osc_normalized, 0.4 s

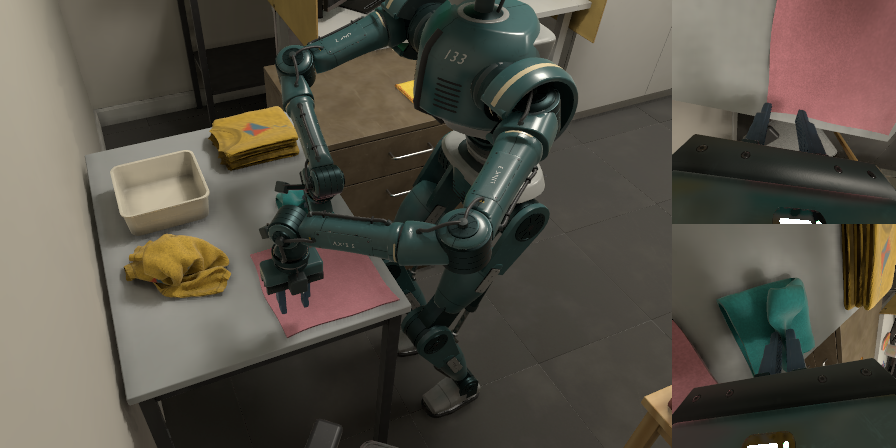R 385 -85 41, -1 -64 -77, -7 -76 64, 8. L 530 222 63, 1 0 -100, -100 1 -1, 35. Base. Camera 745 963 988, -28 -68 -68, -92 38 0

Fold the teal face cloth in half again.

[0.005, 0.020, -0.019, -0.028, 0.002, 0.000, 0.92, 0.000, 0.000, 0.000, 0.000, 0.000, 0.000, 0.37, 0.000, 0.000, 0.000]
